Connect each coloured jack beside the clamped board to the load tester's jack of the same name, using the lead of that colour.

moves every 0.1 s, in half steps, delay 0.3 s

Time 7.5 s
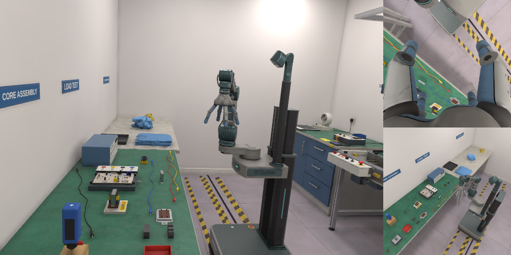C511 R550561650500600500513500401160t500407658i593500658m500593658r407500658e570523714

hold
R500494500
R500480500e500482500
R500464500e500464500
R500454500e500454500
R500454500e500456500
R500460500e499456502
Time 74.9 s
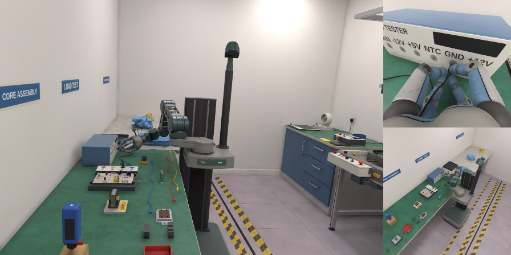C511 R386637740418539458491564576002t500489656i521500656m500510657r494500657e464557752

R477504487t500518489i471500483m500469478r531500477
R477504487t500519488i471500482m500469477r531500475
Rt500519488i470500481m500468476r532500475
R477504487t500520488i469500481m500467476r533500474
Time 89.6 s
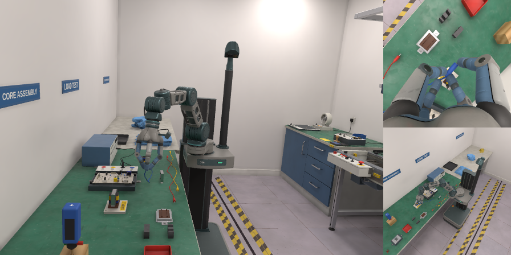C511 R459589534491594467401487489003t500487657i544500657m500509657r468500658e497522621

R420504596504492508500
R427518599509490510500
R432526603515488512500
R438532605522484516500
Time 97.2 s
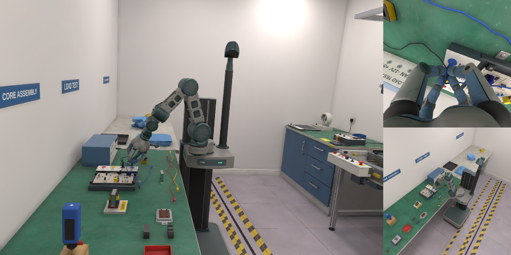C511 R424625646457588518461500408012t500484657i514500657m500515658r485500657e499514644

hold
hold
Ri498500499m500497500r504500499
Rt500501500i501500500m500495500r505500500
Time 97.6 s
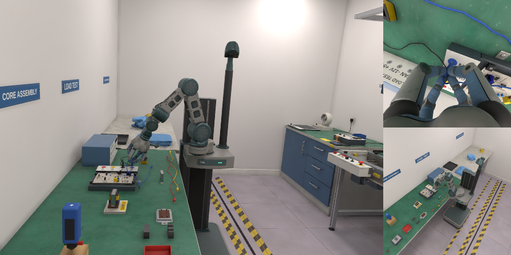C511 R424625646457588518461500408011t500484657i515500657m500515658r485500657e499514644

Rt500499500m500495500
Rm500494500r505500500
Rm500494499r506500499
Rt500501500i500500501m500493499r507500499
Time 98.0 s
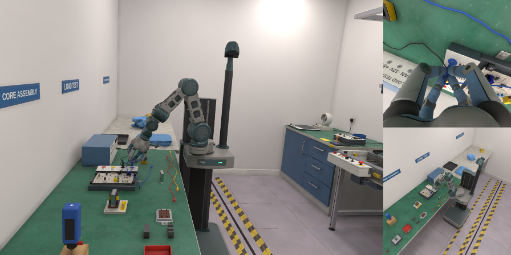C511 R424625646457588518461500408008t500485658i516500657m500512658r487500658e499514644

Rm500492499r508500499
Rm500492498r509500498
Ri498500499m500494497
Rt500506497i491500496m500488493r513500493
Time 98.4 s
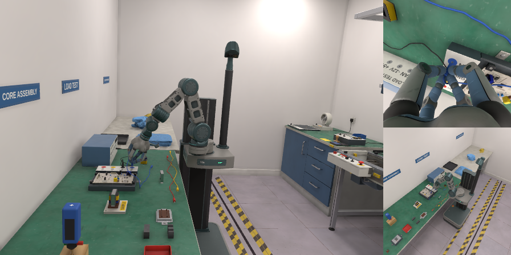C511 R424625646457588518461500408007t500484658i517500658m500510660r488500660e499514644

Rt500510495i486500493m500482489r518500489
Rt500511494i483500491m500478487r522500487
Rt500508497i487500494m500482490r518500490
Rt500507497i489500495m500484491r516500491
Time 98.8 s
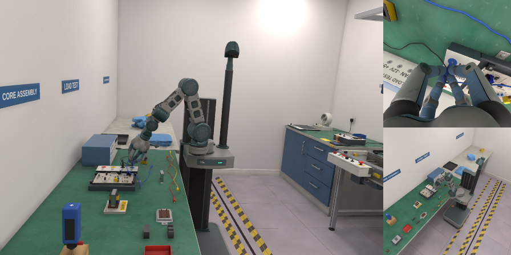C511 R424625646457588518461500408005t500485657i516500658m500509660r489500660e499514644

hold
hold
R499500497505500498500t500509495i485500492m500480488r520500488
R498500495508500496500t500516491i475500485m500470480r530500480
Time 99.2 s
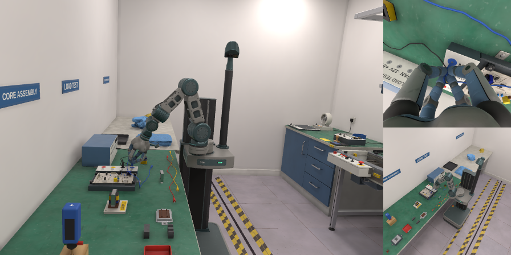C511 R424625646457588518461500408004t500486657i515500657m500509660r490500660e499514644

R498502495t500522486i467500476m500461470r539500470
R500506500i467500476
R501508503t500523486i466500475m500460468r540500468
R499512502t500525483i463500471m500456462r544500463
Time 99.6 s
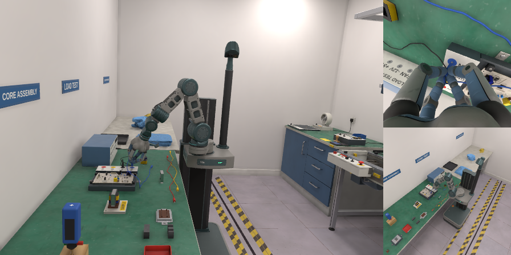C511 R424625645458589521461503408002t500487657i514500657m500508659r490500660e498515643

R499514502t500528480i459500466m500453457r547500457
R500516504t500529479i458500464m500452454r548500455
R500520504
R500524504
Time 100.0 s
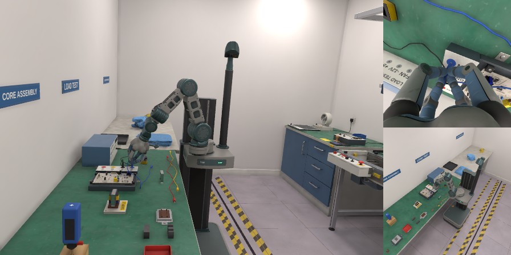C511 R424626645458588521461503408001t500488656i513500656m500508659r490500659e497515642

R500526504
R500528504
R500530504
R500532504
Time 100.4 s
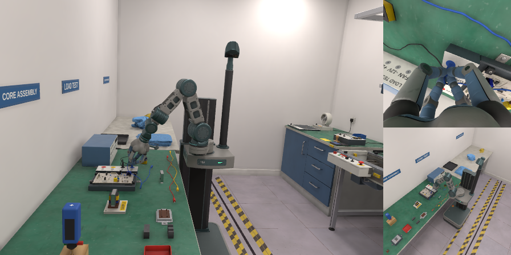C511 R424628646458588521461503408001t500488656i512500656m500508659r490500659e496516642

R500532504
R500534504
hold
hold
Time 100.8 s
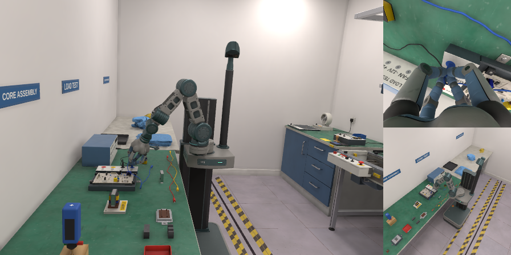C511 R425628646456588521461502408001t500488656i512500656m500508659r490500659e496516642

R501522503
R502510501
R500504500
R498500499
R497498501
hold
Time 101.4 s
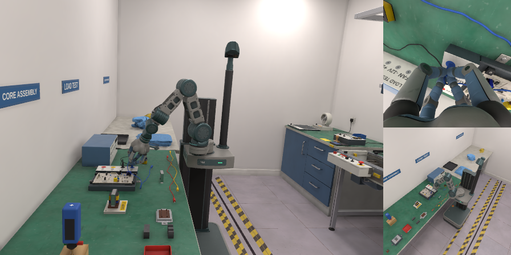C511 R425628645458588521461503408000t500488656i511500655m500507659r491500659e497516642

hold
R498498499t500528480i461500467m500453456r547500456
R500498500t500521487i470500478m500465470r536500470
Rt500505496i491500494m500491490r511500489
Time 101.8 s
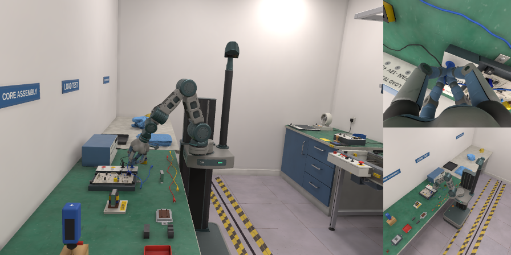C511 R425628645459589521461503408000t500488656i511500655m500507659r491500659e497516642

R500496500t500493501i508500502m500511498r491500498
R501488498t500492502i511500503m500515500r488500499
R505478498t500492501i512500503m500516501r487500499
R510468495t500496501i507500502m500509501r490500500
R510458495t500499500i502500500m500502500r497500500
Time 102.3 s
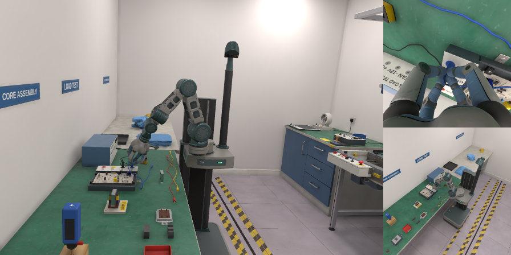C511 R425627645459589521461503408013t500482657i516500656m500514656r484500657e497515642

R510454495t500501500i499500500r501500500
R510460495
R506476496r502500500
hold
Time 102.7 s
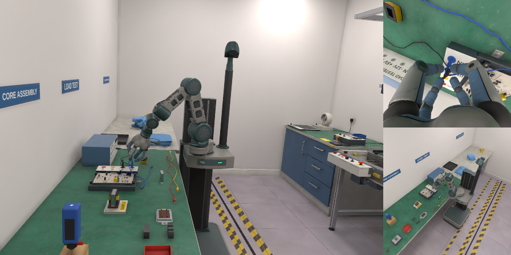C511 R427618644458588521461503408024t500478658i522500658m500522657r477500657e505513644

hold
hold
hold
R506488507493516502500
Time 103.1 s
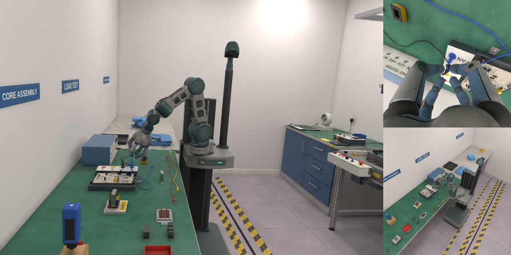C511 R427615644458588521461504408023t500479657i521500658m500521657r478500657e507512645

R512476513484534503500
R518472521477556504500
R518478528471572504500
R519486530466584507500
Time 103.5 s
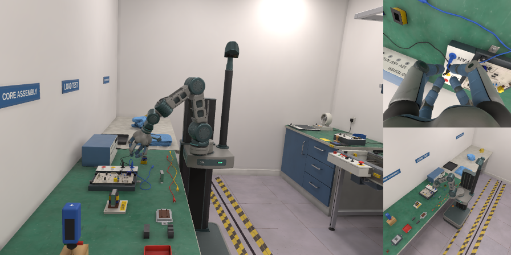C511 R429613645460589521451498413023t500479657i521500658m500521657r479500657e510512646

R516490531466588507500
R517496530468592507500
R514500526469592508500
R514502526470594506500
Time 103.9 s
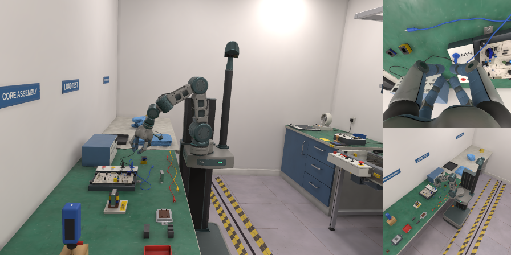C511 R433610651468592521413480456023t500479657i521500658m500521657r479500657e513511648

R514502526470594506500
R513506524472594507500
R513508522475594506500
R513508524476596506500
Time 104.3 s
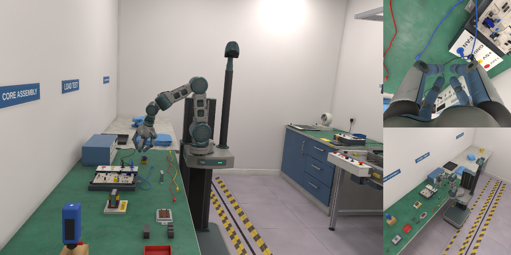C511 R436610657477595519407473525023t500479657i521500658m500521657r479500657e513511649

R513510524477596504500
R513512524479596505500
R513512524480596503500
R513514524480596501500
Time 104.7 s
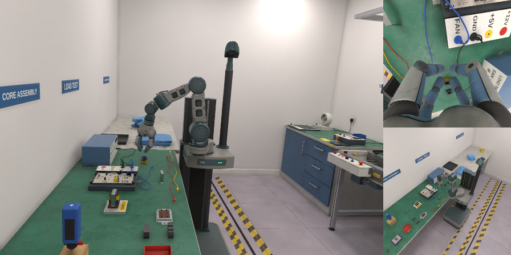C511 R439612661485598515447479582023t500479657i521500658m500521657r479500657e511511650

R512516526480596501500
R512518526483596500500
R514520524485596501500
R514524526485598499500
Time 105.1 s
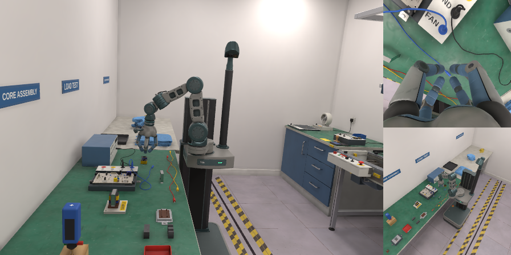C511 R442615666491599509512492599023t500479657i521500658m500521657r479500657e508512652

R514528526485598499500
R514534531484598496500
R516540531487596495500
R518546532489588494500
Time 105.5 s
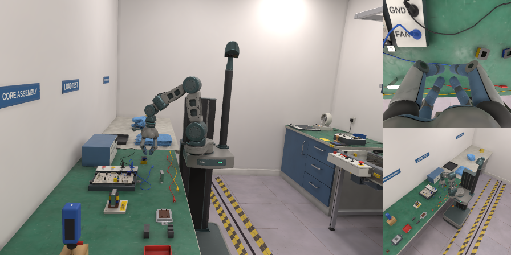C511 R444620671496600502573501568023t500479657i521500658m500521657r479500657e503512655

R517548530489578494500
R513544524493558495500
R509536516495538496500
R504522506498518499500
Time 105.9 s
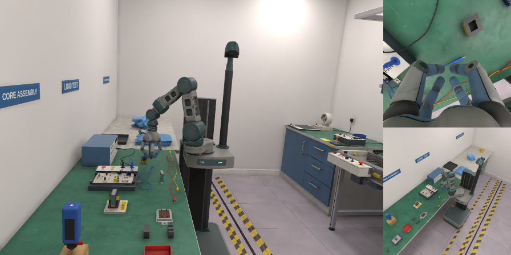C511 R448629677499600495599501511023t500479657i521500658m500521657r479500657e496513660

hold
hold
hold
hold
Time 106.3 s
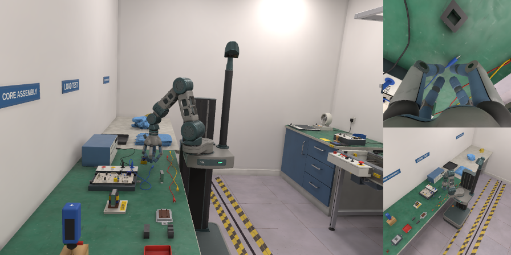C511 R449634680500600493600500492023t500479657i521500658m500521657r479500657e492514664

Rt500499500i508500499m500501500r490500500
hold
Ri509500499r491500500
Ri511500500
Ri512500501
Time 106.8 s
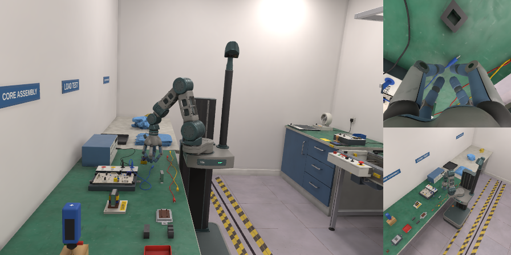C511 R449634680499600493600500493024t500478657i525500657m500522657r474500657e492514663

Ri511500501
hold
Ri504500500
hold
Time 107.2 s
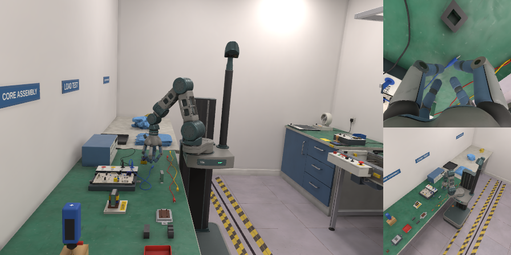C511 R449634680499600493600500493025t500478657i538500657m500522657r468500657e492514663

hold
R502518501
R504534500500498500500
R504542500
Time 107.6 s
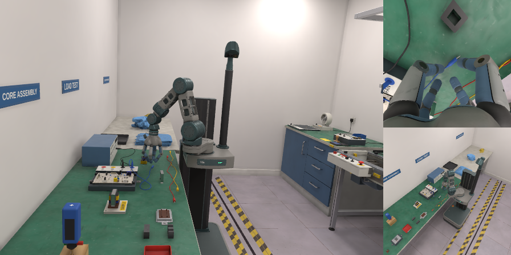C511 R449634680499600493600500493025t500478657i543500657m500522657r468500657e492514663

R502536501500498500500
R502528501
R500520500
hold
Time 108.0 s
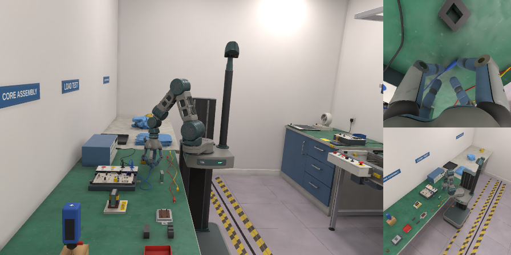C511 R450641680500600493600500494025t500478657i543500657m500522657r468500657e486517667

hold
hold
Rt500504501m500497500
hold
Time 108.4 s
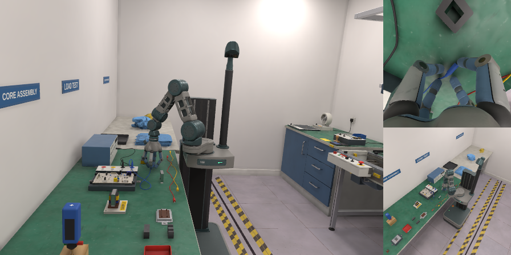C511 R450644680500600493600500494025t500478657i544500657m500522657r468500657e485518667

hold
Rt500504500m500497500
Rt500505500
Rt500505499m500497500
Rt500504499m500497500
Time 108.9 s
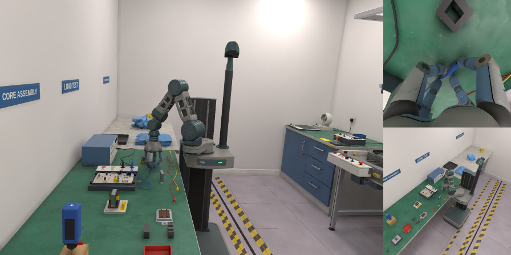C511 R450644680500600493600500494019t500482658i544500657m500520657r468500657e485518667

Rm500497500
Rt500502499m500497500
Rt500503499m500497500
Rt500504499m500497500
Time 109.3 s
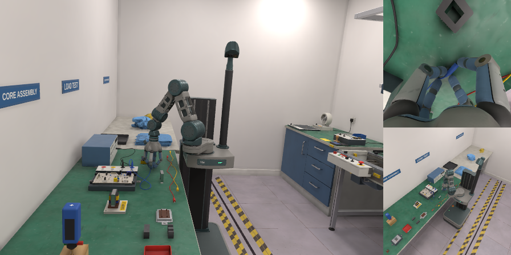C511 R450644680500600493600500494010t500487658i544500657m500516657r468500657e485518667

Rm500497500
Rm500496499
Rm500496499
Rt500502499m500495498
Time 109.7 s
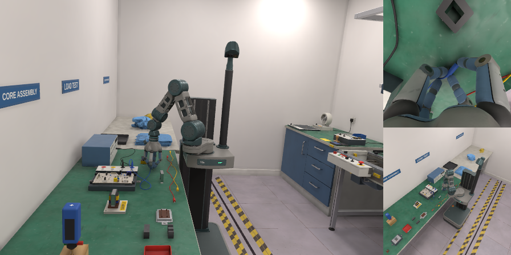C511 R450644680499600493600500494005t500489658i544500657m500513657r469500657e485518667

Rt500501498m500494497
Rm500494497
Rt500501498m500494497
Rm500494497
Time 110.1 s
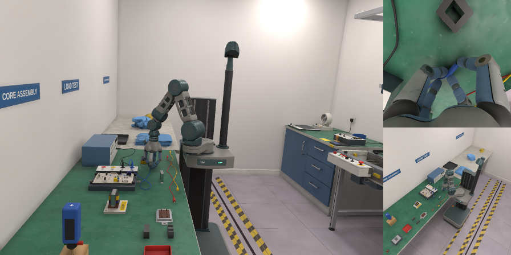C511 R450644680500600493600500494004t500489658i544500657m500512658r469500657e485518667

hold
hold
hold
hold
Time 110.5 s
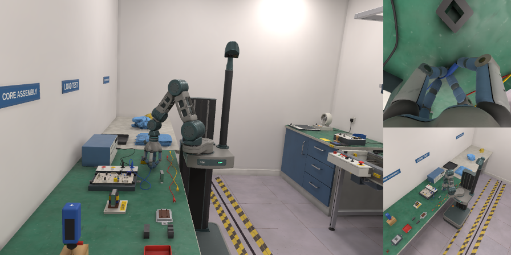C511 R450644680500600493600500494004t500487657i544500657m500510657r469500657e485518667

R501490498
R500478500
R501464503t500503501m500495498
R501460503t500504500
R500472500t500504500
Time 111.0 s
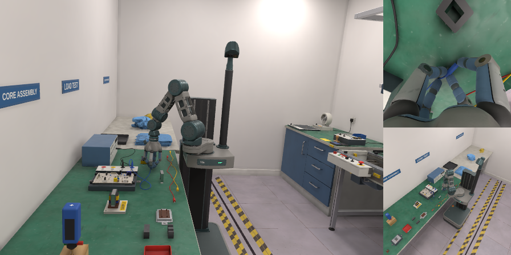C511 R450642680500600493600500494004t500487657i544500657m500510657r469500657e486517666

Rt500505499m500494497
Rt500506498
Rt500506497
hold
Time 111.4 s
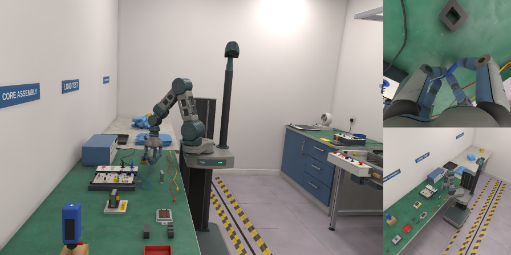C511 R450636680500600493600500494004t500487659i544500657m500510657r468500657e491515664

R497486501499498502500
R495460502500496504500
R483436505502488511500
R465422508502478522500
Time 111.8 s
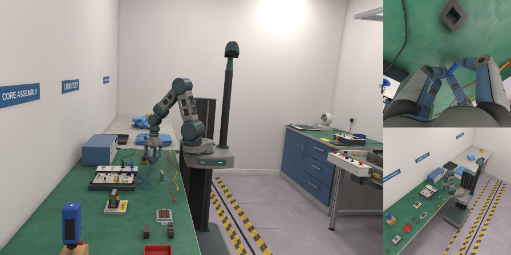C511 R450636680500600493600500495003t500488659i544500657m500510657r468500657e491515664

R451426512503468531500
R444442513505460538500
R444464513508454543500
R446482512506454547500
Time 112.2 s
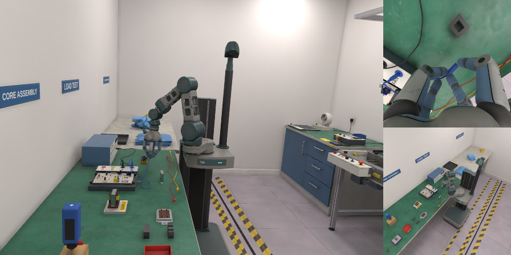C511 R444622681489599494599512506003t500488659i544500657m500510657r468500657e502512659

R449496511506454547500
R451504512506454547500
R452514508504454546500
R455524507504454546500
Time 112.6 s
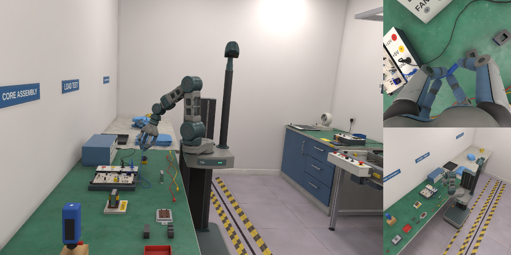C511 R432615684461592490584539537003t500488659i544500657m500510657r468500657e503511660

R457532506506454547500e450540607
R460540504506456547500e451560621
R460550500505458544500
R456558499504460540500
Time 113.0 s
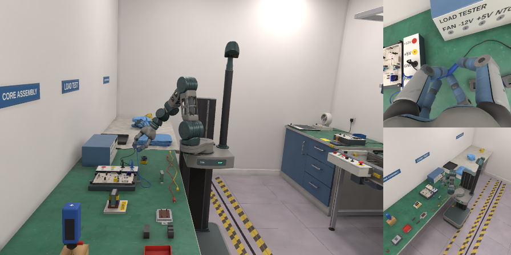C511 R422618685439576477550559563003t500488659i544500657m500510657r468500657e493516676

R448562496504464536500
R440566491503468531500
R438560490502478522500
R448548491500488513500
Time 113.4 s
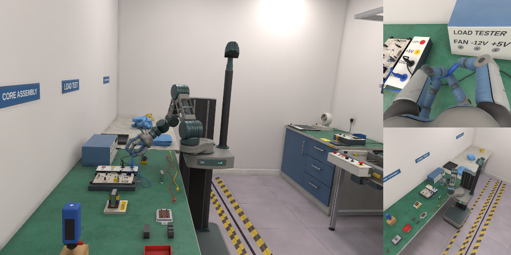C511 R412628685429558459510565575003t500488659i544500657m500511657r468500657e482533700

R467528492
R486514497
hold
hold
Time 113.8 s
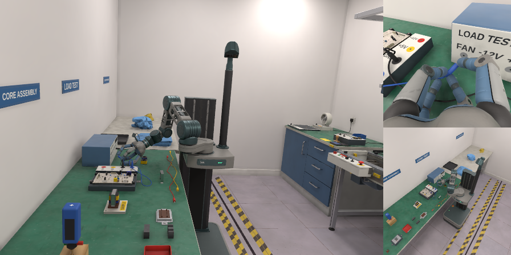C511 R401638683428548450490565576003t500488658i544500657m500511657r468500657e472548708

hold
R485510494502500501500
R470518489
R469514491
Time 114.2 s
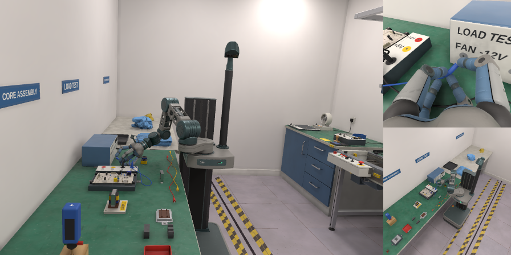C511 R400639683428548450490565576003t500488658i544500657m500511657r468500657e471548708

R478506496502502501500
Rt500499499r497500501
Rt500497500
R497502501t500497500
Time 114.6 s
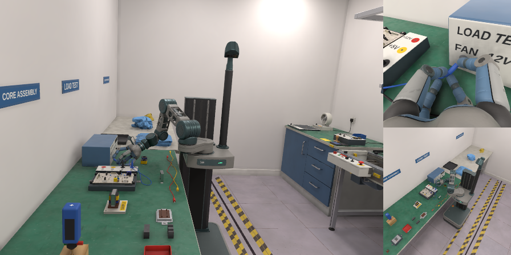C511 R395641681428548450490564576003t500489658i544500657m500511657r469500656e467551707

Rt500500498m500494496
Rt500505497m500494497
Rt500509496m500494497
hold
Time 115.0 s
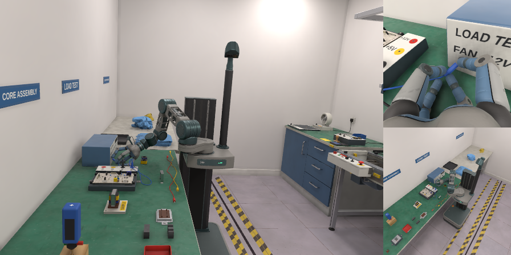C511 R394641681428548451491564576004t500484659i543500657m500507656r469500656e467550707

R500504500t500504500m500498499r498500501
R504502501499502502500t500504500m500498499
R504504501t500504500
Rt500506498
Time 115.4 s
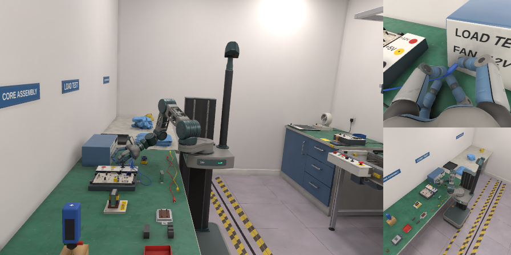C511 R394641681427548451491564576003t500486658i543500657m500508656r469500656e467550707

R499502502t500507496r496500501
R494500504502500501500r494500502
R495496509
R499492515
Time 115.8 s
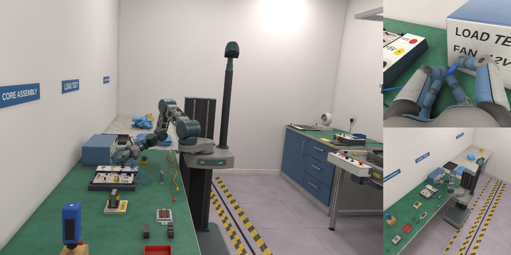C511 R395641681427547451491564576003t500488659i543500657m500510657r471500656e467551707

R506490519500502504500
R506486519499506508500t500499500r501500500
R505488517498508510500t500498501
R501490513498510510500t500497501
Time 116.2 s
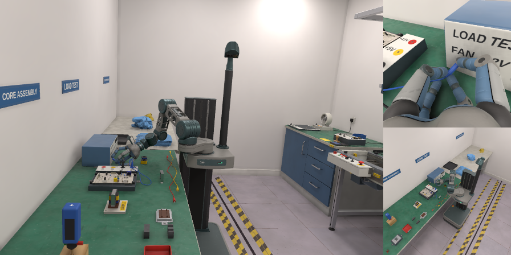C511 R394640683427547451490564576003t500489657i543500657m500512658r466500658e468550708

R500492511499508508500t500499500m500496498
R500496504t500502499m500498499
Rt500505498
hold
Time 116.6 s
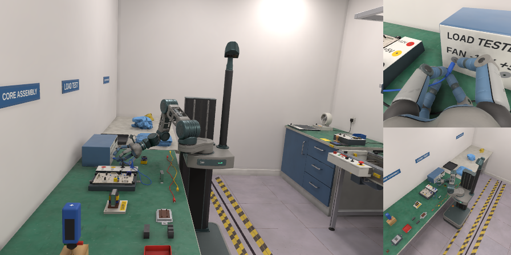C511 R395638686421542455491564576005t500486659i543500657m500509657r467500658e470552710

hold
R499498497t500501500i498500500m500501501r503500500
Ri495500500r505500500
R500496496r505500500
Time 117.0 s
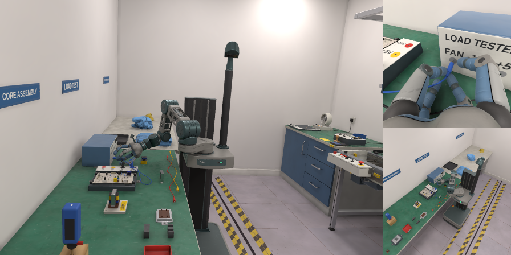C511 R395637686420541456491564576004t500487658i543500657m500510657r467500658e471552710

Ri495500500r505500500
R499498497i495500500r505500500
Ri495500500r505500500
Ri495500500r505500500
